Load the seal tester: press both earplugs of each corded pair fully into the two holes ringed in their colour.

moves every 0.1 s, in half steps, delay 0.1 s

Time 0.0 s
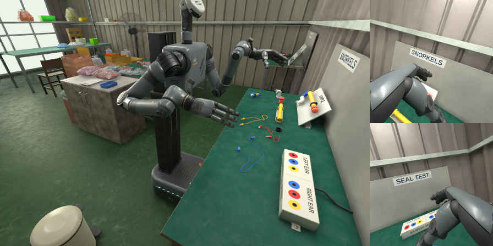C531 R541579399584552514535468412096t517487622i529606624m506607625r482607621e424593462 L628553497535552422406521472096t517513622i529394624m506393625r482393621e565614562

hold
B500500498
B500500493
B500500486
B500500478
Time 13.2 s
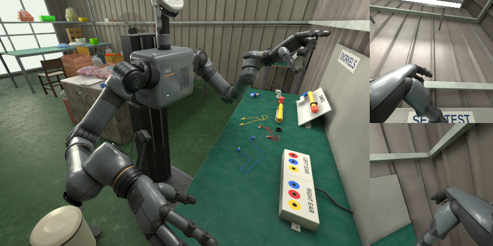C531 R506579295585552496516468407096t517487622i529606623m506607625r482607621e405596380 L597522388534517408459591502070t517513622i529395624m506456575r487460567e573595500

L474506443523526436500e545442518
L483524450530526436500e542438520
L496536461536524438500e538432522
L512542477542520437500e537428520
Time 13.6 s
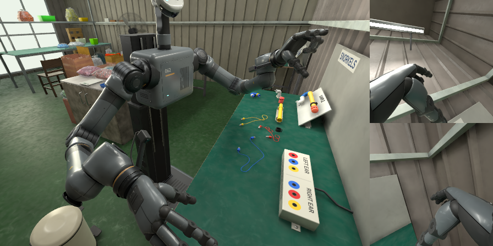C531 R506579295585552496516467407096t517487622i529606623m506607625r482607621e405596380 L592524376526521406509597523070t517513622i529395624m506456575r487460567e582581503

L531546494549518437500e534424522
L529560497553522444500e528426512
L492608474560534463500e519446482
L433660449564550484500e512470445
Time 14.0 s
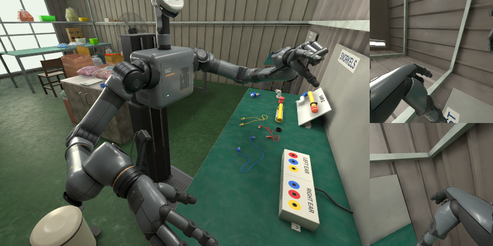C531 R506579296585552496516467407096t517487622i529606623m506607625r482607621e405596380 L597538374524543413553569549070t517513622i529395624m506456575r487460567e588567504

L391688448569560492500e505482421
L383686473572560493500e500482417
L393672507571558491500
L412648535568556490500
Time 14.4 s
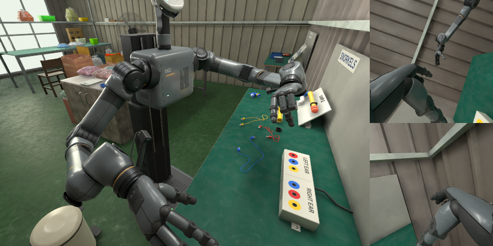C531 R506580295585552496516468407096t517487622i529606623m506607625r482607621e405596380 L573580367496582443580537547070t517513622i529395624m506456575r487460567e588564487

L433626552567552489500
L454608564568548486500e484470428
L476582570564542486500e484468436
L491560572561538486500e480472442
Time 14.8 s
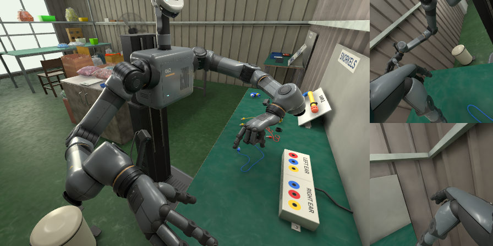C531 R506579295585552496516467407096t517487622i529606623m506607625r482607621e405596380 L560607382492599492597509524070t517513622i529395624m506456575r487460567e585558472

L503540570555532484500e481474447
L512522565551528484500e480476454
L518508554547522485500e480478461
L521498544540518486500e481480463
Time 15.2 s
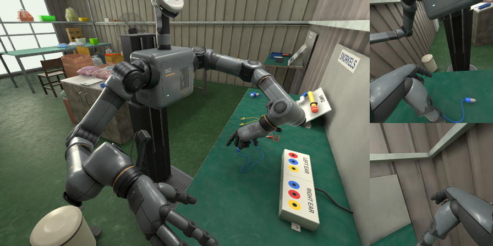C531 R506579295585552496516467407096t517487622i529606623m506607625r482607621e405596380 L563615398507594533600492501070t517513622i529395624m506456575r487460567e580553462

L521492536534514487500e484484468
L517488529527510491500e487486477
L513488523521508492500
L511490515515506494500
